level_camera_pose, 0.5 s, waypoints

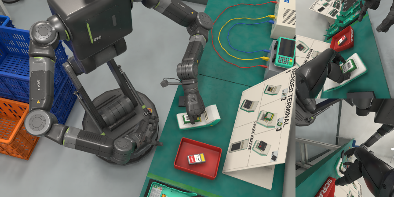R -3 1067 521, 80 58 15, -18 -1 98, 90, tips 15 -6 124, 24 100 125, 6 99 125, -10 40 66, -21 39 59. L 146 1098 605, 12 99 -1, -15 3 99, 20, tips 15 -22 124, 15 -71 125, 6 -45 63, -10 -43 56, -22 -42 51. Base. Camera 1140, -3 84 54, 100 4 0
R499767380580558515482499598090t500500500i500500500m500500500r500500500l500500500 L536775401512599499485503599020t500500500i500500500m500500500r500500500l500500500 B500500500

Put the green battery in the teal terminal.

R499767380580558515482499598091i499500500r500501500 L536775401512599499485503599027t500505500i500495500m500500501r500501500l501500500
